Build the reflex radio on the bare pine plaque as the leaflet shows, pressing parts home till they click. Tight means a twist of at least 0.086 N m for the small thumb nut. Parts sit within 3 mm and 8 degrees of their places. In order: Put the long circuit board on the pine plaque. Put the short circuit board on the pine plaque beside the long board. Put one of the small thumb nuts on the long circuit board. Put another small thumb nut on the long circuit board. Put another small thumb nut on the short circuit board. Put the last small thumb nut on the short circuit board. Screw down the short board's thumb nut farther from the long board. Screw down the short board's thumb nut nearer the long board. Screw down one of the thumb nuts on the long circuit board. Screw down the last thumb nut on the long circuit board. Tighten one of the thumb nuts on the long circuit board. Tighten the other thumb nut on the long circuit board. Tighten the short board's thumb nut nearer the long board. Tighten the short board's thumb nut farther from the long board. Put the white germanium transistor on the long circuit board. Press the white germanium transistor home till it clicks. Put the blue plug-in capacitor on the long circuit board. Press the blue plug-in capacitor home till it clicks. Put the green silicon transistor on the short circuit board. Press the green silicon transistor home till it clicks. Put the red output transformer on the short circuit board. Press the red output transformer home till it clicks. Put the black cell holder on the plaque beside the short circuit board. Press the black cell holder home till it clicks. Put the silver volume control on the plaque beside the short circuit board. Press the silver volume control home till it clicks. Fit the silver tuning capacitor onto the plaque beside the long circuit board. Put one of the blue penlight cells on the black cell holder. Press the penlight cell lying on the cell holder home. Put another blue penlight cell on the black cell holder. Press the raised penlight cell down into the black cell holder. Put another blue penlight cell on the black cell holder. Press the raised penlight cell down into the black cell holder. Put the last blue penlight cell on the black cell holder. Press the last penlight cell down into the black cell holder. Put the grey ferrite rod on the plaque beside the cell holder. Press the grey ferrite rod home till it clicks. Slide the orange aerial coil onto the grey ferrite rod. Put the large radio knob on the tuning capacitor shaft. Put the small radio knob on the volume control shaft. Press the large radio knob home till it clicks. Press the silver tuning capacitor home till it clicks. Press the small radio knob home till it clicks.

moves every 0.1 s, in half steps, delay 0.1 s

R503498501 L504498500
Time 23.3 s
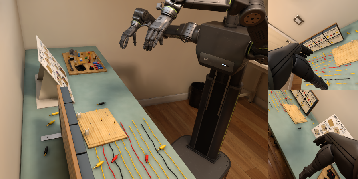C530 R504610578500600500431500427080t513490603i518589604m503590605r489590602l476588586e563600645 L526570462500600500569500572081t513510603i518411604m503410605r489410602l476412586e619532474

B503498499
B510492495
B521484491
B531475487
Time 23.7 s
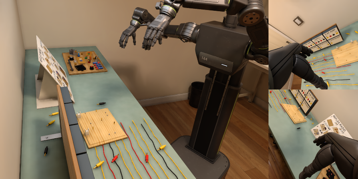C530 R502609579500600500431500428080t513490603i518589604m503590605r489590602l476588586e562600645 L524570463500600500570500572081t513510603i518411604m503410605r489410602l476412586e616532474

B540469483
B546464480
B549461478
B550459478
